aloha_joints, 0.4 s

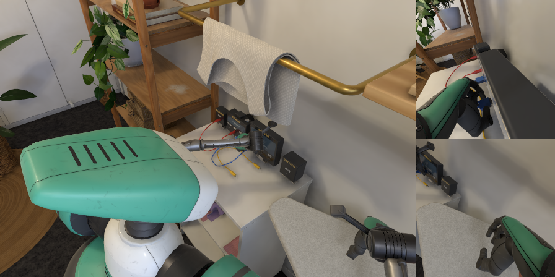R joints 101 102 -70 129 90 -68 33, 431 -342 203, 0 15 -99, 100 0 0, 15, tips 17 25 106, 17 68 108, 7 43 74, -10 40 66, -21 39 59. L joints 83 17 -75 64 26 -94 130, 708 154 38, 41 -6 -91, -19 -98 -1, 7, tips 17 -33 107, 18 -64 109, 7 -45 63, -11 -43 56, -22 -42 51. Torso joints 183. Base. Camera -75 -316 868, 56 51 -65, 66 -75 -2
[1.456, 0.288, -1.304, 1.111, 0.454, -1.649, 2.265, 0.07, 0.017, -0.033, 0.107, 0.018, -0.064, 0.109, 0.007, -0.045, 0.063, -0.011, -0.043, 0.056, -0.022, -0.042, 0.051, 1.755, 1.772, -1.225, 2.247, 1.579, -1.194, 0.570, 0.16, 0.017, 0.025, 0.106, 0.017, 0.068, 0.108, 0.007, 0.043, 0.074, -0.010, 0.040, 0.066, -0.021, 0.039, 0.059, 0.183, 0.000, 0.000, 0.000]

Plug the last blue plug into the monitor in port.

[1.463, 0.261, -1.304, 1.062, 0.452, -1.629, 2.252, 0.00, 0.021, -0.062, 0.086, 0.025, -0.033, 0.085, 0.007, -0.045, 0.063, -0.011, -0.043, 0.055, -0.022, -0.042, 0.051, 1.753, 1.770, -1.226, 2.244, 1.578, -1.193, 0.568, 0.16, 0.017, 0.025, 0.106, 0.017, 0.068, 0.108, 0.007, 0.044, 0.074, -0.010, 0.040, 0.065, -0.021, 0.039, 0.060, 0.183, 0.000, 0.000, 0.000]
